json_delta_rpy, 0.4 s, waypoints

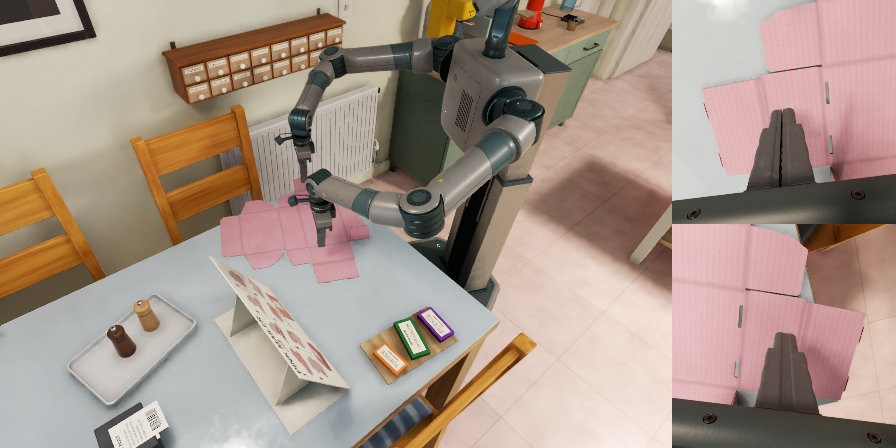R 626 -173 82, -1 2 -100, -2 -100 -2, 0. L 633 175 81, -1 -2 -100, -2 -100 2, 0. Base. Camera 835 1104 1100, -19 -69 -70, -97 24 2

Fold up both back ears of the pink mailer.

{"right": {"position": {"x": 62.2, "y": -33.3, "z": -47.4}, "rotation": {"roll": -1.3, "pitch": -0.3, "yaw": 0.0}}, "left": {"position": {"x": 63.9, "y": 30.1, "z": -46.5}, "rotation": {"roll": 1.4, "pitch": -0.6, "yaw": 0.0}, "grip": 0.04}}
